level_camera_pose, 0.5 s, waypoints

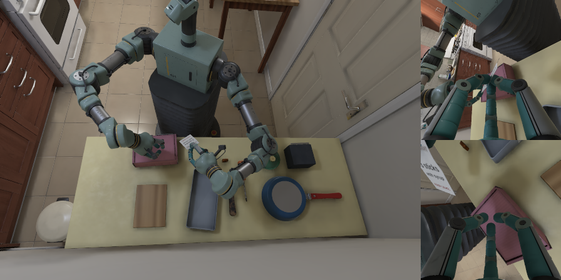R -134 928 359, 49 85 17, -81 52 -27, 12, tips 0 -14 147, 12 7 146, -12 7 147. L 15 870 346, -49 41 77, 84 45 30, 0, tips 0 6 146, 7 -5 147, -7 -3 145. Base. Camera 1079, 9 91 40, 99 -10 0
R467732340549585517419552473012t500500500i500500500m500500500 L504718337451541577584545530000t500500500i500500500m500500500 B500500500

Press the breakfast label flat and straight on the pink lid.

R467732340549586517419552473012i499500500 Lt500491495i488508492m511505493 B509520344
